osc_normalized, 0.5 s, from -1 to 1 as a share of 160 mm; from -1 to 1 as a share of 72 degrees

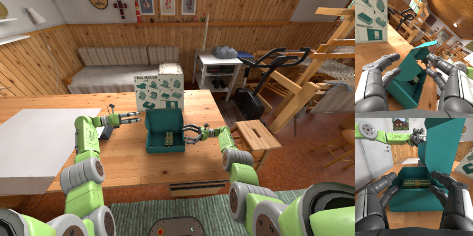R 574 -89 954, 1 100 3, 100 -1 0, 73, tips 19 -44 147, 18 45 147, -18 44 147, -18 -44 147. L 630 198 1076, 32 -93 -16, -73 -35 59, 58, tips 19 37 147, 18 -37 147, -18 -37 146, -18 37 146. Base. Head -4 45. Camera 110 -5 1566, 71 -5 -71, -7 -100 0

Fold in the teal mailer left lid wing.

[0.002, 0.001, -0.001, 0.000, 0.000, 0.000, -0.15, 0.000, 0.000, 0.000, 0.000, 0.000, 0.000, 0.000, 0.000, 0.000, 0.000, 0.000, 0.000, 0.260, -0.153, 0.230, -0.129, 0.299, -0.019, 0.07, 0.000, 0.000, 0.000, 0.000, 0.000, 0.000, 0.000, 0.000, 0.000, 0.000, 0.000, 0.000, 0.000, 0.000, 0.000, 0.000, 0.000]
